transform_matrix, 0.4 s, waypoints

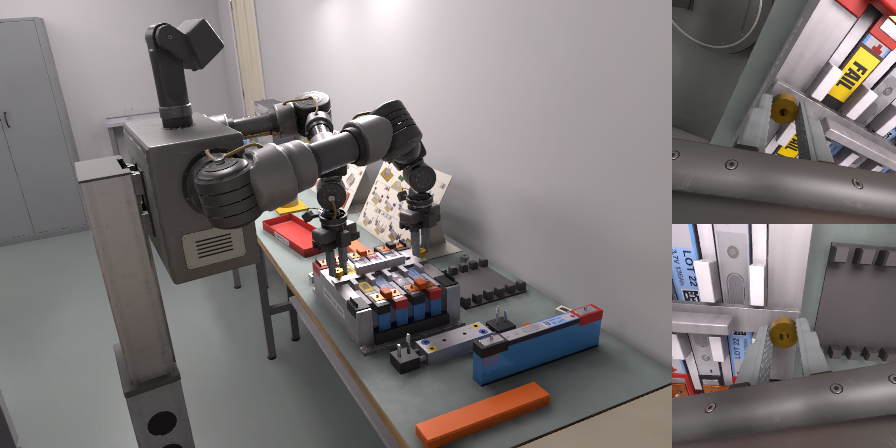R 618 -50 132, 0 0 -100, 98 20 0, 25. L 376 -24 133, 0 0 -100, 98 20 0, 25. Base. Camera -150 -1124 726, 41 84 -36, 88 -46 -8
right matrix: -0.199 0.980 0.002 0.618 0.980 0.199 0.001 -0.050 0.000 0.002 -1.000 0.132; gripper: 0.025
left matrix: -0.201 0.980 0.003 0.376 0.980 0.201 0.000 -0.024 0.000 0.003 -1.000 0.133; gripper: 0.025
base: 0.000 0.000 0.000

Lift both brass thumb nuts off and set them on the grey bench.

right matrix: -0.164 0.986 0.004 0.614 0.986 0.164 0.000 -0.055 -0.001 0.004 -1.000 0.183; gripper: 0.012
left matrix: -0.167 0.986 0.003 0.377 0.986 0.167 0.000 -0.018 -0.001 0.003 -1.000 0.183; gripper: 0.012
